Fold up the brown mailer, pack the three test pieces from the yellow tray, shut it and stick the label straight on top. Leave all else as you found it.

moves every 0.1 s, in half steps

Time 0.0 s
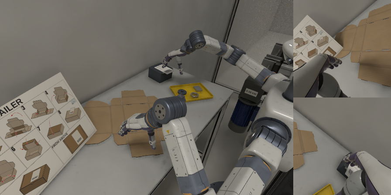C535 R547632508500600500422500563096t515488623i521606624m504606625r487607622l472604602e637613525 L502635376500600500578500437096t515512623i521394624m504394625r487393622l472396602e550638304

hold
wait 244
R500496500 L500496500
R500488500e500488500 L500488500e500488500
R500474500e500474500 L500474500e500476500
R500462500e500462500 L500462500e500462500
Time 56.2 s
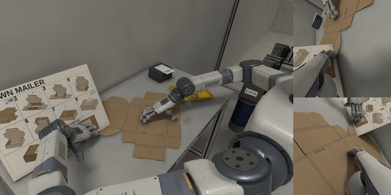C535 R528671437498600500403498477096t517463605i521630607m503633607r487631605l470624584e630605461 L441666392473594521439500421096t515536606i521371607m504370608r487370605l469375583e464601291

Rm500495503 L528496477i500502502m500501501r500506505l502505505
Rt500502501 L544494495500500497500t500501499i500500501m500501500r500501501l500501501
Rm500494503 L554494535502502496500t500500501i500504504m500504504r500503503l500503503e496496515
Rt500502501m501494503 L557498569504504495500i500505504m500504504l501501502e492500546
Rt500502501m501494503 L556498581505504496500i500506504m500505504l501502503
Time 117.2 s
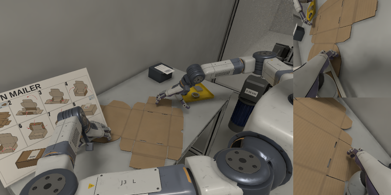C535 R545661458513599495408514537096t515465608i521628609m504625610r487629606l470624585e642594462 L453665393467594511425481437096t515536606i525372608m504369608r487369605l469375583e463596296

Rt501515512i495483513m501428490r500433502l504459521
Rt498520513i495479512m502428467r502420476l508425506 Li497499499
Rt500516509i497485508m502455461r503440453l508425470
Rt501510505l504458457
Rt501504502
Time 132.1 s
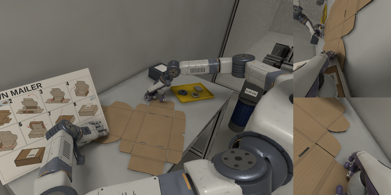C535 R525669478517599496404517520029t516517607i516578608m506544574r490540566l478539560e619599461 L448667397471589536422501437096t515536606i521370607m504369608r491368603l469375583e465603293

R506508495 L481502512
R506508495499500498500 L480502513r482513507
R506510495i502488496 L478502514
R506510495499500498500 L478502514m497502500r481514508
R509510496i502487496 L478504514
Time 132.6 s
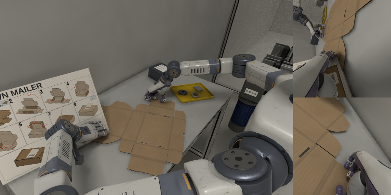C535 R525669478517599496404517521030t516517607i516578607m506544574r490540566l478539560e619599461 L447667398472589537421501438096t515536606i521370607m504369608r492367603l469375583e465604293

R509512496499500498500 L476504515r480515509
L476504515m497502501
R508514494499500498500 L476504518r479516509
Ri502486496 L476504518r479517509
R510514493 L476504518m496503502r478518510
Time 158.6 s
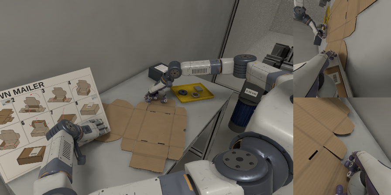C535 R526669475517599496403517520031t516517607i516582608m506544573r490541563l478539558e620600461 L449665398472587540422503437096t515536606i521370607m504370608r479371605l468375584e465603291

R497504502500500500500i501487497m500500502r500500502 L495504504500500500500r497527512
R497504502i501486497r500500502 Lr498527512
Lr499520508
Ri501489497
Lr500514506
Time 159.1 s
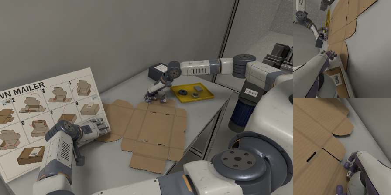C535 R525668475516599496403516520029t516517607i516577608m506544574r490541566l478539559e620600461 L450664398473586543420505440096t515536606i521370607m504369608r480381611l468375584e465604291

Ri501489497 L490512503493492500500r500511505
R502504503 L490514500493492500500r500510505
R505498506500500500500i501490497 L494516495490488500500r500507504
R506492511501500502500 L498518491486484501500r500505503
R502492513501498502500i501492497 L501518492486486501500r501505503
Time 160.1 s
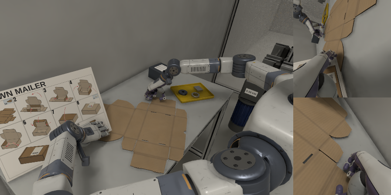C535 R524666478515599497403516518026t516517607i517572606m506544574r490541566l478539559e620599462 L451666396471589535425501434096t515536606i521370607m504369608r485379611l469375583e465602289

Ri499506502 Lr503491494
Ri499504501 Lr502491494
Lr501493495
R500500500i500501500
R498492501 L505500496
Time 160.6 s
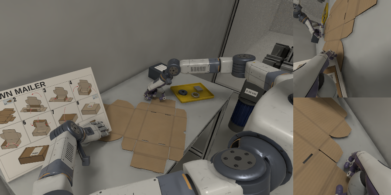C535 R524666478515599497403516518029t516517607i516577608m506544574r490541566l478539559e620599461 L451666395470589534425501433096t515536606i521370607m504369608r487370605l469375583e465601289

R497482500 L511500492
R496476501 L510500490
R496476501
R496484501
hold
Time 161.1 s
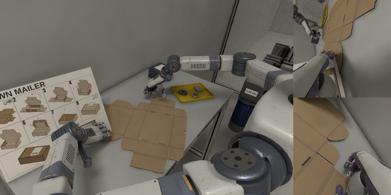C535 R523662478515599497403516518029t516517607i516577608m506544574r490541566l478539559e619597462 L452666394470589534425501433096t515536606i521370607m504369608r487369605l469375583e465601287

hold
hold
hold
R500500500
hold
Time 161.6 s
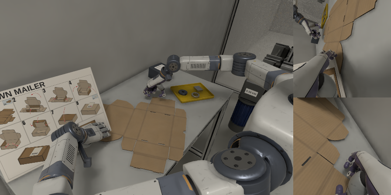C535 R523661478515599497403516518029t516517607i516577608m506544574r490541566l478539559e619597462 L452666394470589534425501433096t515536606i521370607m504369608r487369605l469375583e465601287

hold
hold
hold
hold
hold
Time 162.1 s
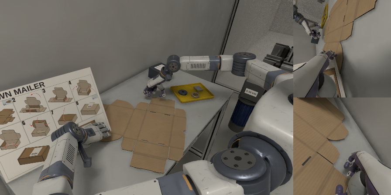C535 R523661478515599497403516518029t516517607i516577608m506544574r490541566l478539559e619597462 L452666394470589534425501433096t515536606i521370607m504369608r487369605l469375583e465601287

hold
hold
hold
hold
hold
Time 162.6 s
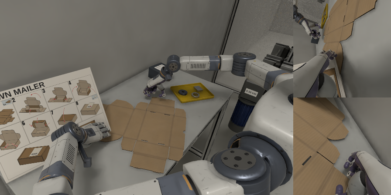C535 R523661478515599497403516518029t516517607i516577608m506544574r490541566l478539559e619597462 L452666394470589534425501433096t515536606i521370607m504369608r487369605l469375583e465601287

hold
hold
hold
hold
hold
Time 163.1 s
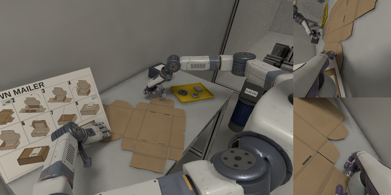C535 R523662478515599497403516518029t516517607i516577608m506544574r490541566l478539559e619597462 L452666394470589534425501433096t515536606i521370607m504369608r487369605l469375583e465601287

hold
hold
hold
hold
hold
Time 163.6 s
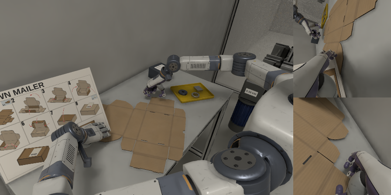C535 R523662478515599497403516518029t516517607i516577608m506544574r490541566l478539559e619597462 L452666394470589534425501433096t515536606i521370607m504369608r487369605l469375583e465601287

hold
hold
hold
hold
hold
hold
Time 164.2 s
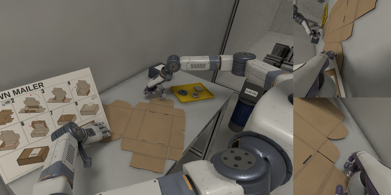C535 R523662478515599497403516518029t516517607i516577608m506544574r490541566l478539559e619597462 L452666394470589534425501433096t515536606i521370607m504369608r487369605l469375583e465601287

hold
hold
hold
hold
hold
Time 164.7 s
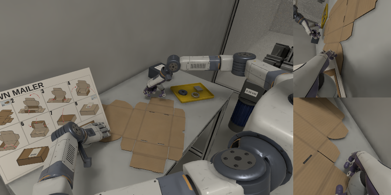C535 R523662478515599497403516518029t516517607i516577608m506544574r490541566l478539559e619597462 L452666394470589534425501433096t515536606i521370607m504369608r487369605l469375583e465601287

hold
hold
hold
hold
hold
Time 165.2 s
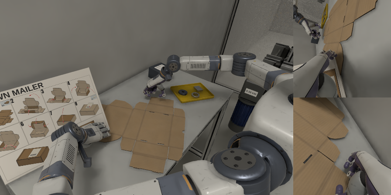C535 R523662478515599497403516518029t516517607i516577608m506544574r490541566l478539559e619597462 L452666394470589534425501433096t515536606i521370607m504369608r487369605l469375583e465601287

hold
hold
hold
hold
hold
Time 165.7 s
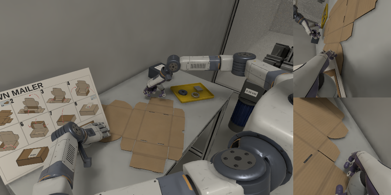C535 R523662478515599497403516518029t516517607i516577608m506544574r490541566l478539559e619597462 L452666394470589534425501433096t515536606i521370607m504369608r487369605l469375583e465601287

hold
hold
hold
hold
hold
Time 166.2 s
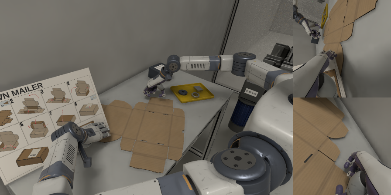C535 R523662478515599497403516518029t516517607i516577608m506544574r490541566l478539559e619597462 L452666394470589534425501433096t515536606i521370607m504369608r487369605l469375583e465601287

hold
hold
hold
hold
hold
hold
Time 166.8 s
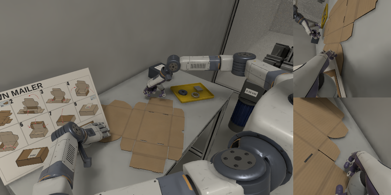C535 R523662478515599497403516518029t516517607i516577608m506544574r490541566l478539559e619597462 L452666394470589534425501433096t515536606i521370607m504369608r487369605l469375583e465601287

hold
hold
hold
hold
hold
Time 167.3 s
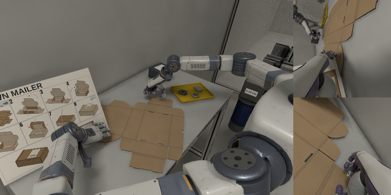C535 R523662478515599497403516518029t516517607i516577608m506544574r490541566l478539559e619597462 L452666394470589534425501433096t515536606i521370607m504369608r487369605l469375583e465601287

hold
hold
hold
hold
hold
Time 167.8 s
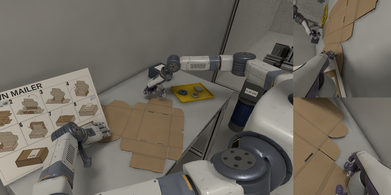C535 R523662478515599497403516518029t516517607i516577608m506544574r490541566l478539559e619597462 L452666394470589534425501433096t515536606i521370607m504369608r487369605l469375583e465601287

hold
hold
hold
hold
hold
hold
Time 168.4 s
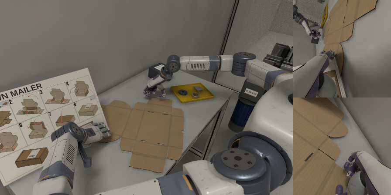C535 R523662478515599497403516518029t516517607i516577608m506544574r490541566l478539559e619597462 L452666394470589534425501433096t515536606i521370607m504369608r487369605l469375583e465601287

hold
hold
hold
hold
hold
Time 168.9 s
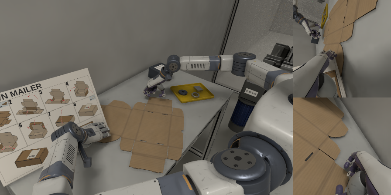C535 R523662478515599497403516518029t516517607i516577608m506544574r490541566l478539559e619597462 L452666394470589534425501433096t515536606i521370607m504369608r487369605l469375583e465601287

hold
hold
hold
hold
hold
hold
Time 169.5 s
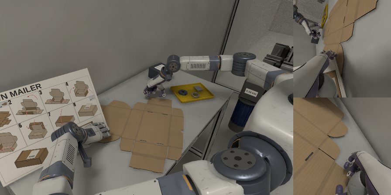C535 R523662478515599497403516518029t516517607i516577608m506544574r490541566l478539559e619597462 L452666394470589534425501433096t515536606i521370607m504369608r487369605l469375583e465601287

hold
hold
hold
hold
hold
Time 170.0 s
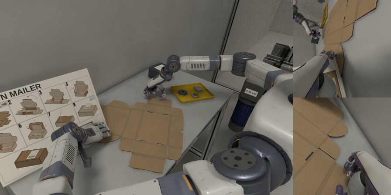C535 R523662478515599497403516518029t516517607i516577608m506544574r490541566l478539559e619597462 L452666394470589534425501433096t515536606i521370607m504369608r487369605l469375583e465601287

hold
hold
R476500485501508502500
R451500469501516502500
R434500459501520502500e444494489
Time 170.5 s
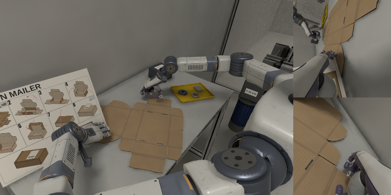C535 R517662475514599496404515524029t516517607i516577608m506544574r490541566l478539559e616597461 L453666394470589534425501433096t515536606i521370607m504369608r487369605l469375583e465601287

R435500461500522500500e440492487
R435498461500524500500
R438500461501522502500
R437500460501522502500
R437500460501522502500
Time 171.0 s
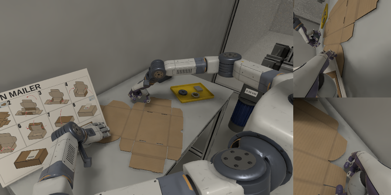C535 R501662465513599494411514543029t516517607i516577608m506544574r490541566l478539559e600597457 L452666394470589534425501433096t515536606i521370607m504369608r487369605l469375583e465601287

R438504461501518502500
R442506463501514502500e440502470
R447512467500508500500e444500469
R450518470500504500500
R451522472
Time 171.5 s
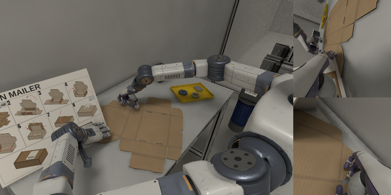C535 R487664456512599493415514550029t516517607i516577608m506544574r490541566l478539559e586598449 L452666394470589534425501433096t515536606i521370607m504369608r487369605l469375583e465601287

R455520474
R471518482
R488516494
R498516501
R500514500
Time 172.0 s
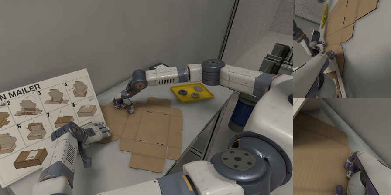C535 R482668454512599493415513550028t516517607i516576607m506544574r490541566l478539559e579601444 L452666394470589534425501433096t515536606i521370607m504369608r487369605l469375583e465601287

R502518499
R502520499
R502518499
hold
Ri499502503
hold
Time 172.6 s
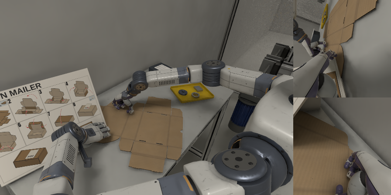C535 R482669454510599494415512551028t516517607i516575606m506544574r490541566l478539559e579602444 L453666394470589535425501433096t515536606i521370607m504369608r487369605l469375583e465601287

Ri499503503
Ri499503503
hold
Ri499504503
Ri499504504
hold
Ri499505504
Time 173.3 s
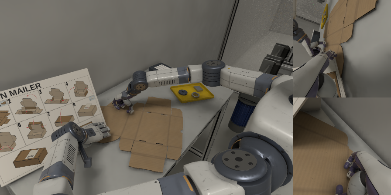C535 R482669454510599494415512551028t516517607i516575607m506544574r490541566l478539559e579602444 L453666394470589535425501433096t515536606i521370607m504369608r487369604l469375583e465601287

hold
hold
Ri499506503
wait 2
Ri499506503
Ri499507503
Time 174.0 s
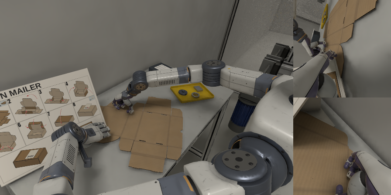C535 R482669454510599494415512551028t516517607i516576607m506544574r490541566l478539559e579602444 L453666394470589535425501433096t515536606i521370607m504369608r487369605l469375583e465601287

hold
hold
hold
Ri499507504
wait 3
Ri499507504
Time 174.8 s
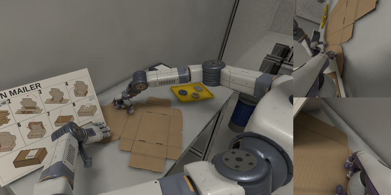C535 R482669453510599494415512551028t516517607i516577607m506544574r490541566l478539559e579602444 L453666394470589535425501433096t515536606i521370607m504369608r487369605l469375583e465601287

hold
hold
Ri498508503
hold
hold
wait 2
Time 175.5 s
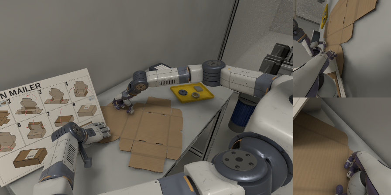C535 R482669453510599494415512551029t516517607i516577607m506544574r490541566l478539559e579602444 L453665394470589535425501433096t515536606i521370607m504369608r487369605l469375583e465601287

hold
hold
hold
hold
hold
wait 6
